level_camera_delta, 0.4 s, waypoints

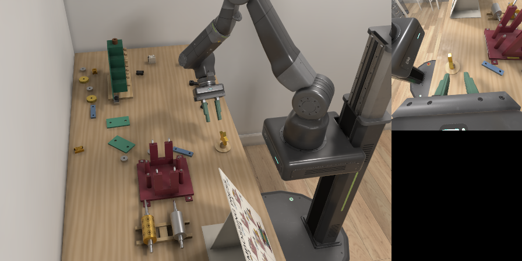R 85 1002 1183, 20 72 -67, -96 -1 -29, 34. Base. Camera 1097, 1 67 74, 100 -2 0

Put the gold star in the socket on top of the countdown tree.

R524507469499486499500 B500500500
